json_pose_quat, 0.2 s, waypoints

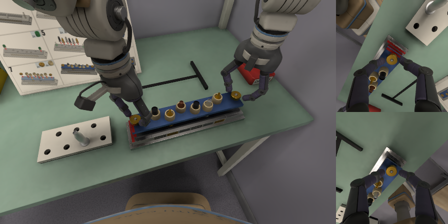R 395 -191 953, 0 0 -100, -64 -77 0, 32, tips 0 -24 145, 0 24 146. L 315 83 952, -4 -5 -100, 58 81 -6, 30, tips 0 24 146, 0 -23 146. Base. Head 0 55. Camera 102 0 1280, 57 0 -82, 0 -100 0
{"right": {"position": [0.395, -0.191, 0.953], "rotation": [0.001, 0.941, -0.339, 0.000], "gripper": 0.032, "thumb": [0.000, -0.024, 0.145], "index": [0.000, 0.024, 0.146]}, "left": {"position": [0.315, 0.083, 0.952], "rotation": [0.008, -0.308, -0.951, 0.031], "gripper": 0.030, "thumb": [0.000, 0.024, 0.146], "index": [0.000, -0.023, 0.146]}, "base": [0.000, 0.000, 0.000], "head": [0.002, 0.960]}

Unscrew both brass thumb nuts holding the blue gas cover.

{"right": {"rotation": [0.000, 0.678, -0.735, -0.001]}, "left": {"position": [0.315, 0.083, 0.954], "rotation": [0.024, -0.711, -0.702, 0.023], "gripper": 0.032, "thumb": [0.000, 0.025, 0.146], "index": [0.000, -0.024, 0.147]}, "head": [0.010, 0.947]}
